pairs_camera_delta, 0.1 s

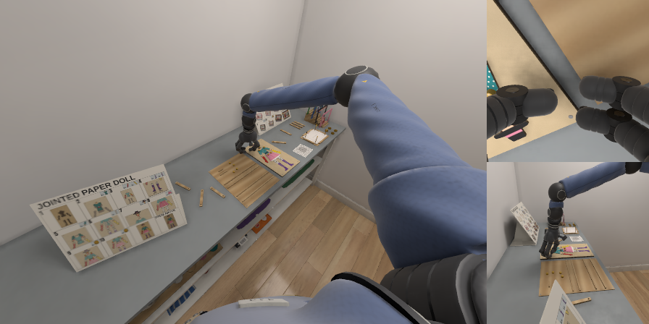R 26 -74 1075, -1 59 81, -99 11 -9, 17, tips 0 -21 159, 15 18 160, -15 18 160. Base. Camera 731, 0 -72 -69

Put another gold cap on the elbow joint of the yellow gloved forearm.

position x=-53 y=+24 z=-23 rotation rx=-0.2 ry=-0.1 rz=+0.0 grip=+1 thumb thumb_x=+0 thumb_y=+1 thumb_z=+0 index index_x=+0 index_y=+0 index_z=+0 middle middle_x=+0 middle_y=+0 middle_z=+0
